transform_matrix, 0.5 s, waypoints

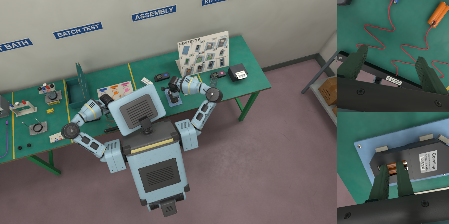R 477 -277 44, 0 0 -100, 100 -1 0, 14. L 461 208 84, 3 1 -100, 27 -96 0, 80. Base. Camera -466 37 1733, 44 -12 -89, -29 -96 -1
right matrix: 0.009 1.000 -0.002 0.477 1.000 -0.009 0.001 -0.277 0.001 -0.002 -1.000 0.044; gripper: 0.014
left matrix: 0.963 0.268 0.034 0.461 0.268 -0.963 0.014 0.208 0.037 -0.004 -0.999 0.084; gripper: 0.080
base: 0.000 0.000 0.000

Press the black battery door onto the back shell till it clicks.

right matrix: 0.297 0.955 -0.003 0.501 0.955 -0.297 0.002 -0.314 0.001 -0.003 -1.000 0.074; gripper: 0.059
left matrix: 0.963 0.269 0.033 0.461 0.269 -0.963 0.014 0.208 0.035 -0.004 -0.999 0.084
